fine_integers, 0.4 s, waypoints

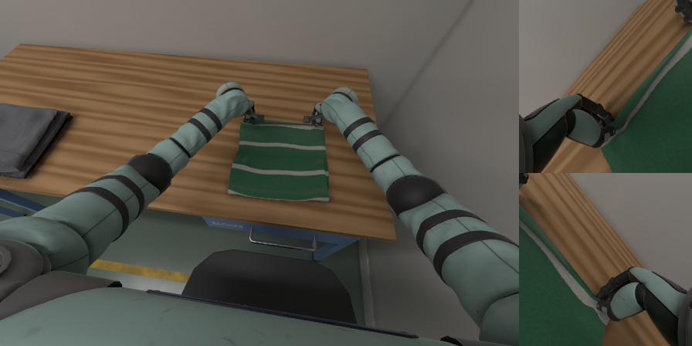R 654 -109 814, 0 0 -100, 99 11 0, 0, tips 11 36 102, 19 47 105, 3 47 104. L 641 131 813, 0 0 -100, -100 5 0, 0, tips 14 -37 102, 21 -48 105, 4 -48 105. Base. Head 8 55. Camera 111 10 1384, 49 8 -87, 14 -99 -1
65367,-10945,81381,-20991,-23357,-69,0,1099,3632,10216,1888,4732,10498,252,4725,10446,64061,13082,81326,21619,-22777,81,0,1353,-3703,10201,2115,-4773,10515,370,-4787,10474,0,0,0,1405,9616

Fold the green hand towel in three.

65271,-11183,81889,-21101,-23484,-171,0,1687,5997,8911,1609,2846,9572,372,3738,9942,63991,13223,81959,21754,-22922,295,0,1626,-5995,8960,1629,-2715,9521,408,-3833,10023,0,1,1,1411,9614
